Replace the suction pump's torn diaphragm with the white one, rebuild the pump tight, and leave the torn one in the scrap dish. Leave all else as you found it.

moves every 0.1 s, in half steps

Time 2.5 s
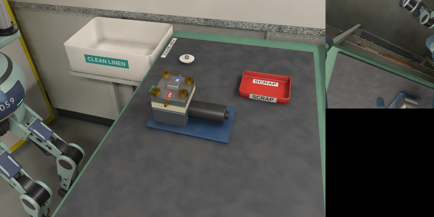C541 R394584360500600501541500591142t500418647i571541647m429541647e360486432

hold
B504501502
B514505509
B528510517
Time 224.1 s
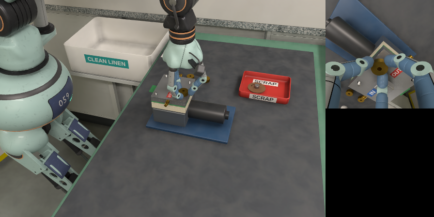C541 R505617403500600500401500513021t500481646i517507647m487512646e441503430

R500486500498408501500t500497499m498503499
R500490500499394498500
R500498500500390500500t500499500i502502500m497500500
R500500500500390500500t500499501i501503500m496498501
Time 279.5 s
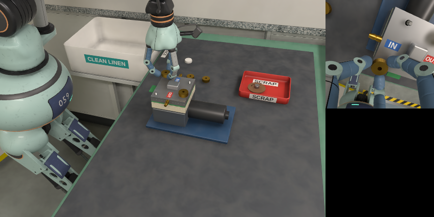C541 R494618426500600500463500407027t500478646i518511646m481510647e433495440

R500500500500390500500m499501500
R500500500499390498500t500499500i501501500m499501500
R500500500499392498500
R500500500498392501500
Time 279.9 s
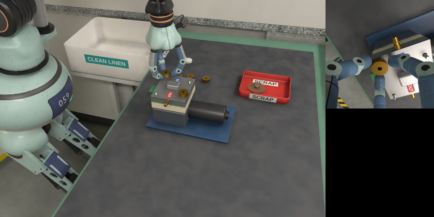C541 R494618426500600500534500406029t500477646i520512646m480511647e432495440

R500500500498388501500i501500500
R500500500500390500500
R500500500500392500500
R500500500500390500500
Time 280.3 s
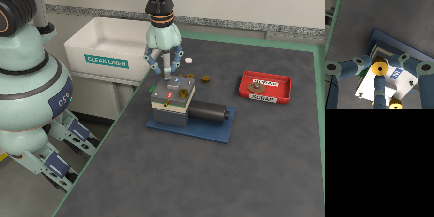C541 R494618426500600500596500472030t500477646i520512646m480512647e433495440

R500500500500390500500
R500500500498390501500
R500500500498390501500
R501500502500390500500
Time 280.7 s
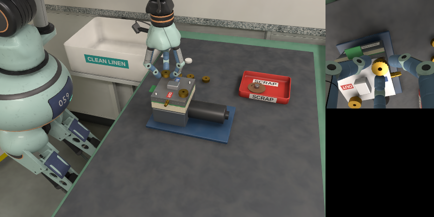C541 R494618426500600500590500543030t500477646i520512646m480512647e433495440

R500500500500392500500
R500500500499390498500
R500500500499388498500
R500500500500390500500
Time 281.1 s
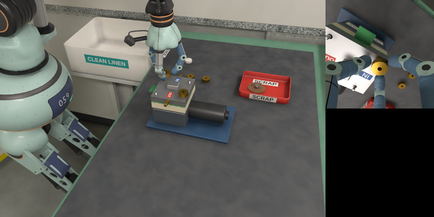C541 R494618426500600500519500598030t500477646i520512646m480512647e432495440

R500500500498388501500
R500500500498390501500
R500500500500392500500
R500500500500390500500
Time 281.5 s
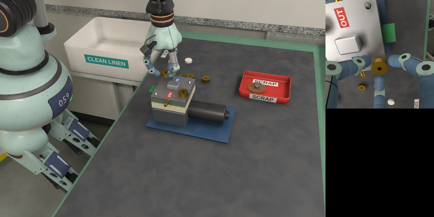C541 R494618426500600500449500586030t500477646i520512646m480512647e433495440

R500500500499396498500
R500500500500434500500
R500500500500478500500
hold
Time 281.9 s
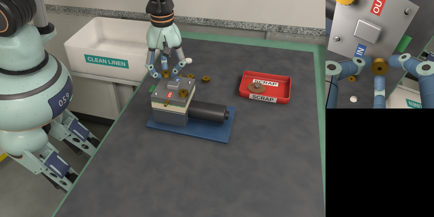C541 R494618426500600500409500542030t500477646i520512646m480512647e433495440

hold
Rt500504500i496498500m504498500
R500500500500502500500
R500500500500504500500m504498500
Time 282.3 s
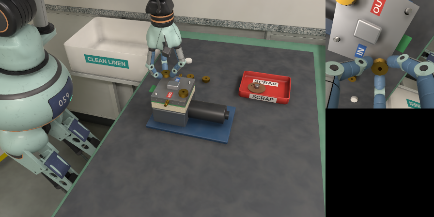C541 R494618426500600500409500542025t500480646i518510646m482510647e433495440

R500500500500512500500t500504500i496498500m504497500
R500500500500550500500t500499500i499500500m501499500
R500500500500590500500t500506497i492496496m508495495
R500500500500608500500t500512494i485492491m515491490
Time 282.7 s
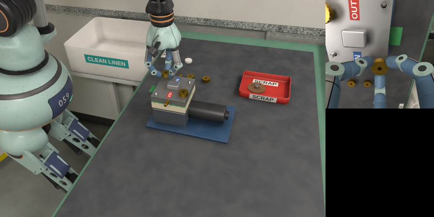C541 R494618426500600500439500579021t500481646i516509646m485510646e433495440

R500500500500610500500t500516492i480489488m519488487
R499498498502608499500t500515493i482490489m518488489
R499498498502610499500i482491490m517488490
R500498500501610502500
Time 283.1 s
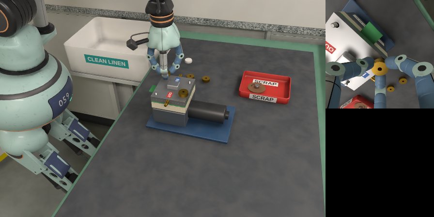C541 R494618426501600500506500600019t500482645i516508645m486510646e433495440

R500498500501612502500m517487489
R500498500500612500500
R500498500500610500500
R500498500502610499500
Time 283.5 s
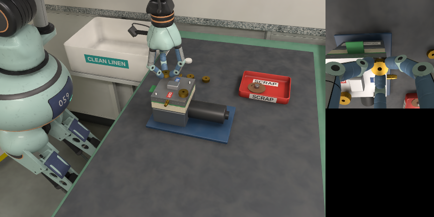C541 R494618426500600500584500554019t500482645i516508645m486509646e433495440

R500498500502610499500
R500498500500610500500
R500498500500610500500
R500498500502610499500
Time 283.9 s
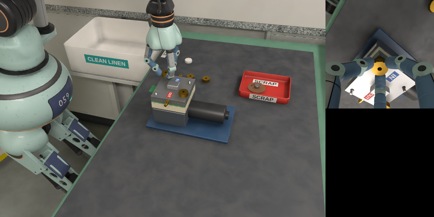C541 R494618426500600500597500474019t500482646i516508645m486509646e433495440

R500498500502612499500
R500498500500610500500
R500498500500610500500i482491490m516486489
R500498500502610499500
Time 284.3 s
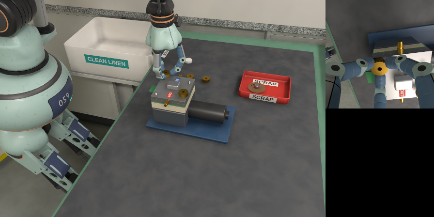C541 R494618426500600500554500416019t500482646i515508645m485509646e433495440

R500498500502610499500
R500498500500608500500
R500498500500608500500
R500498500500610500500
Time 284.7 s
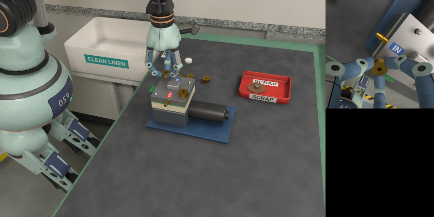C541 R494618426500600500465500406019t500482646i515509645m485508646e433495440

R500498500500612500500
R500498500500610500500
R500498500502610499500
R500498500500608500500
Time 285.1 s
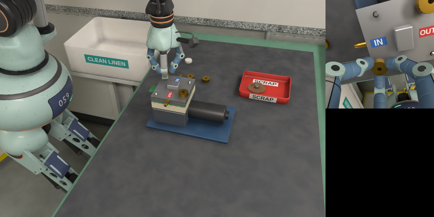C541 R494618426500600501407500462019t500482646i515509645m485508646e433495440

R500498500500602500500
R501498502500566500500
R500498500500524500500
hold
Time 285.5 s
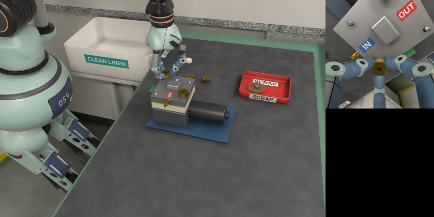C541 R494618426500600500400500501019t500482646i515509645m485508646e433495440

hold
R500498500500498500500t500508497i491495496m509493496
R500498500500488500500t500499500i499500500m501500500
R500498500500452500500t500498500i502501500m498501500
R500500500500416500500t500497500i503501500m498501500
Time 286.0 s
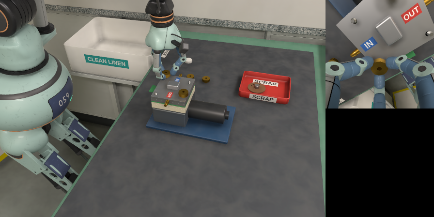C541 R494618426500600500400500492022t500481646i516510646m484509647e433495440

R500500500500400500500m499501499
R500500500500394500500
R500500500499394498500m498501500
R500500500499396498500t500499500i501501500m498501500
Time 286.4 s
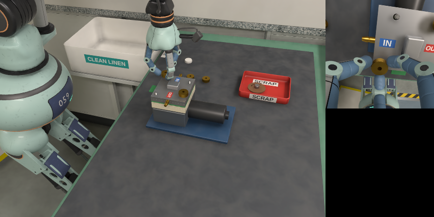C541 R494618426500600500440500420026t500478646i518510646m482510646e433495440

R500500500498396501500
R500500500498396501500t500499500i502501500m499501500
R500500500500396500500
R500500500500394500500i501501501m499501501
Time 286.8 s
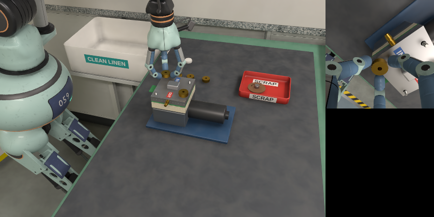C541 R494618426500600500515500401029t500477646i520511646m480511646e433495440

R500500500500394500500
R500500500500396500500t500499500
R500500500500396500500
R500500500498394501500
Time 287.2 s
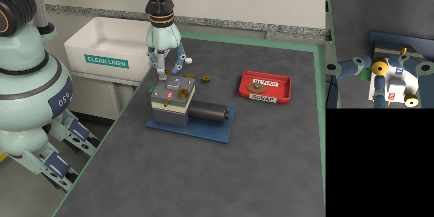C541 R494618426500600500582500442031t500477646i520512647m479512647e433495440

R500500500498396501500
R500500500500394500500
R500500500500396500500
R500500500500396500500
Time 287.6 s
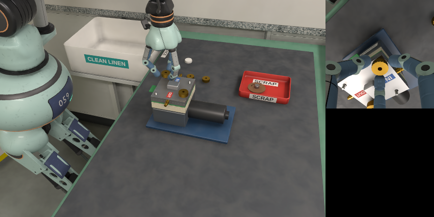C541 R494618426500600500599500517031t500476646i520512647m479512647e433495440

R500500500500394500500
R500500500500394500500
R500500500497394500500
R500502500497394500500
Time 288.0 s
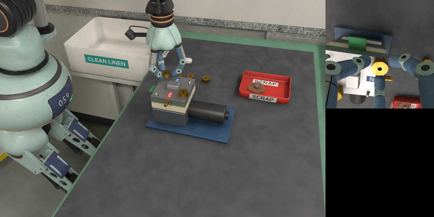C541 R494618426500600500564500576031t500476646i520512647m479512647e433495440

R500500500500394500500
R500500500500394500500
R500500500500396500500
R500500500498396501500
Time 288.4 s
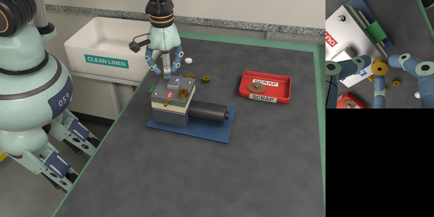C541 R494618426500600500480500598031t500476646i520512647m479512647e433495440

R500500500498396501500
R500500500500404500500
R500500500500438500500
hold
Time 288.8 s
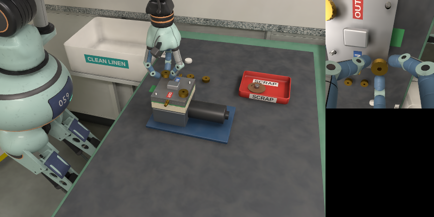C541 R494618426500600500424500565031t500476646i520512647m479512647e433495440

hold
hold
Rt500504501i495497500m505497500
R500500500500502500500
R500500500500504500500t500504501i495497500m505497500
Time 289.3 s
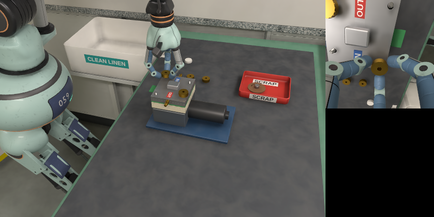C541 R494618426500600500424500565027t500478647i518511647m481511647e433495440

R500500500500512500500t500506500i495497500m505497500
R500500500502548499500t500504498i495497498m505497498
R500500500502584499500t500511494i486492492m514492492
R500502500500602500500t500518490i477487485m522487485
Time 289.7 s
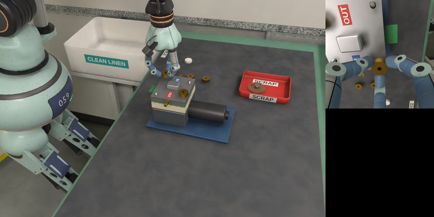C541 R494618426500600500451500587021t500481647i516509647m484510647e433495440

R500500500500604500500t500520489i475486483m524485483
R500498500500606500500t500519490i476487484
R500500500500604500500
R500498500500606500500
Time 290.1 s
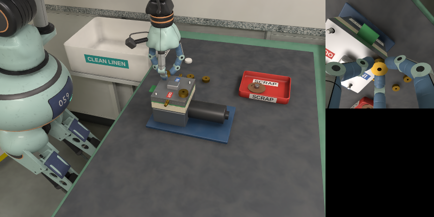C541 R494618426500600500517500599019t500482646i515509646m485509646e433495440

R500498500502606499500
R500498500502604499500
R500498500501606502500
R500498500501606502500
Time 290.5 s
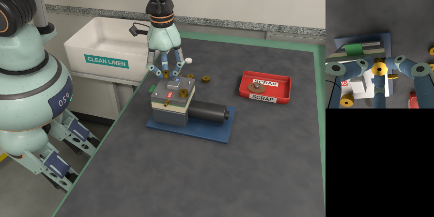C541 R494618426500600500588500548019t500482646i515509646m485508646e433495440

R500498500500606500500
R499498498500604500500
R499498498502604499500
R500498500502604499500
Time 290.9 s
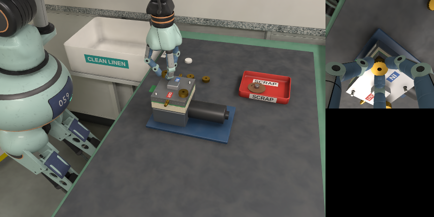C541 R494618426500600500598500481019t500482646i515509646m485509646e433495440

R500498500500606500500
R500498500500604500500
R500498500500606500500
R500498500500606500500
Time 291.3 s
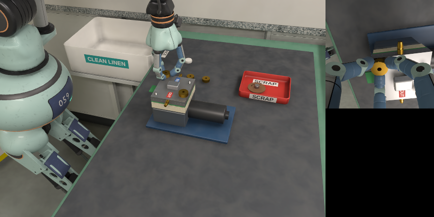C541 R494618426500600500546500411019t500482646i515509646m485509646e433495440

R500498500502604499500
R498498501502604499500
R500498500500604500500
R500498500500606500500
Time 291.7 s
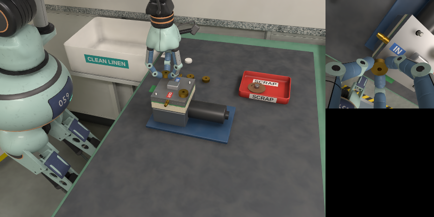C541 R494618426500600500470500405019t500482646i515508646m485509646e433495440

R500498500500606500500
R500498500500608500500
R500498500500604500500i475490484m521483484
R501498502500604500500i474492485m519480485
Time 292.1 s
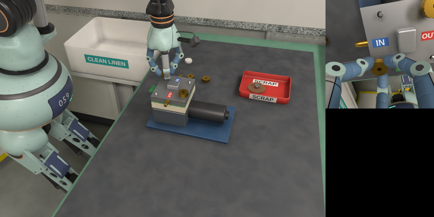C541 R494618426500600500410500456019t500482646i517505646m488513646e433495440

R500498500500598500500
R500498500500562500500t500518491i472495484m518478485
R500498500500522500500
R500500500500498500500i471496484m517477485
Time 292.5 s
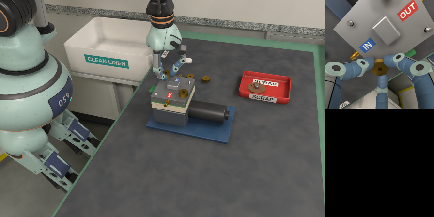C541 R494618426500600500400500500019t500483646i517505646m488513646e433495440

hold
Ri471497484m517476485
hold
Ri471497484m516476484
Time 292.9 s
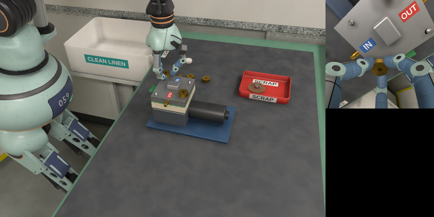C541 R494618426500600500400500498018t500483646i516506646m487512646e433495440

Rt500515493i475496487m515479487
Rt500507498i489498496m507492496
Rt500499500i501499500m501502500
Rt500497500i503500500m499503500
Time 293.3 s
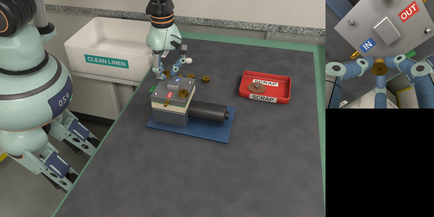C541 R494618426500600500400500498020t500482647i516507647m486511647e433495440

R500500500500500500500t500496499i504501499m497503499
R501486502500488500500
R503468503500472500500t500499500m498501500
R517466514500440500500t500499500i501502500m497500500
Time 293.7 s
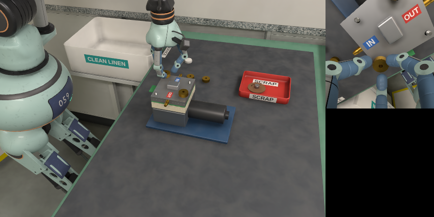C541 R494615427500600500401500488028t500478646i520508646m483514646e431494441

R536474530500408500500i501503501m497499501
R551486541500390500500t500499501m497498501
R557496546500386500500
R559506547500386500500i500501500
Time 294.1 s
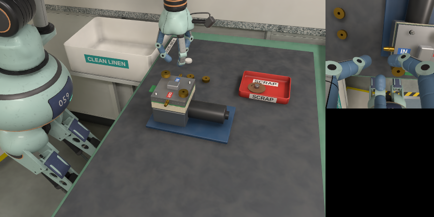C541 R504611435500600500438500422031t500477647i521511647m480512647e436496443

R557518546500388500500
R553534544500386500500
R548546538500386500500
R541552533500390497500
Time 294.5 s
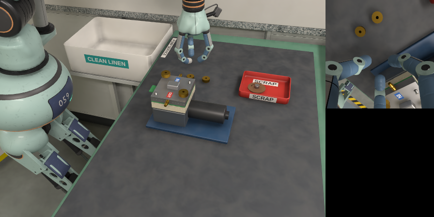C541 R516618444499600499518500402031t500477647i520511647m480512647e446504446

R540554532502388499500
R540556532502386499500
R539556530500386500500
R531550524499388498500
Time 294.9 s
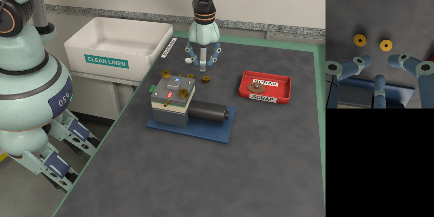C541 R524630451499600500586501449031t500477647i520511647m480512647e456514449

R520542517500390497500
R511526509502424499500
R503510503500470500500
hold
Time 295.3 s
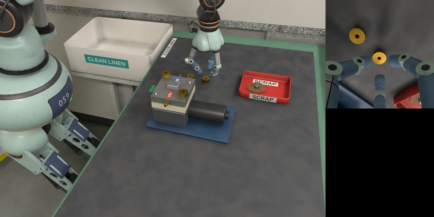C541 R527636453500600500600500501031t500477647i520511647m480512647e460519450

hold
R500520500
R499538498500500500500
R499540498
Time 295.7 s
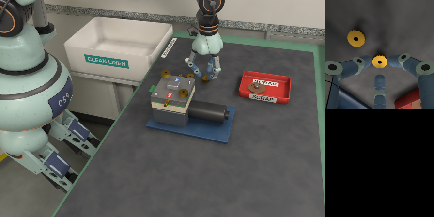C541 R527639453500600500600500501031t500477647i520511647m480512647e462521450

R500526500
R500514500
hold
hold
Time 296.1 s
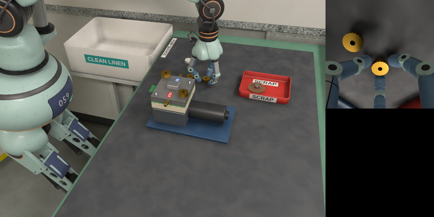C541 R527644453500600500600500501031t500477647i520511647m480512647e463523450

hold
Rt500506500i496498500m505497500
hold
Rt500506500i496498500m505497500
Ri496498500m505497500
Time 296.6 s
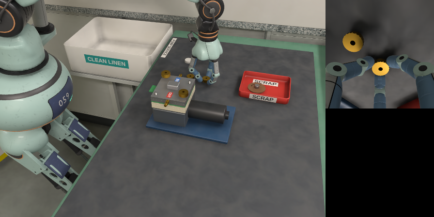C541 R527644453500600500600500501022t500482647i518510647m483510647e463523450

Rt500504498i496497498m505497498
Rt500510495i488493494m512493493
Rt500516492i481489489m519489488
Rt500517491i480488487m520488487
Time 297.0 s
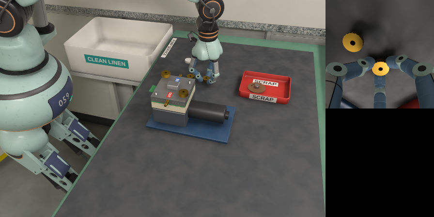C541 R527644453500600500600500501019t500483647i517510646m485509646e463523450

R500488500500488500500i480488488
R500468500500464500500t500516492
R496446493500436500500
R490426482500410500500
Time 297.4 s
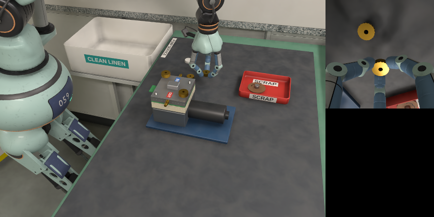C541 R526636452500600500594500535019t500484646i516509646m485509646e460519450

R484414466500392500500
R478414453500386500500
R473420444498386501500
R471422438498386501500
